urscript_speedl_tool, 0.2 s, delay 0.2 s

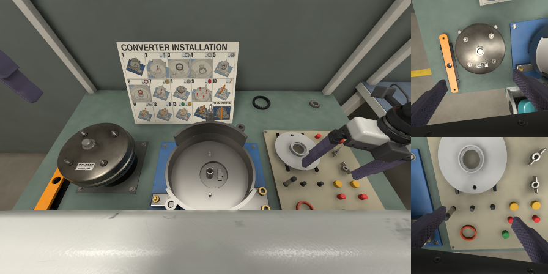R 353 406 158, -8 99 -7, 97 6 -24, 128. L -339 158 184, 0 100 0, 100 0 0, 128. Base. Head 0 57. Camera 513, 0 84 54, 100 0 0

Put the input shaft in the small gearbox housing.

speedl(in_tool([-0.028, -0.104, 0.039, -0.06, 0.06, -0.27]), a=5) # right
rq_move(0) # right
speedl(in_tool([0.000, 0.000, 0.000, 0.00, 0.00, 0.00]), a=5) # left
rq_move(0) # left
set_base([0.000, 0.000, 0.00])
set_head([0.00, 0.00])
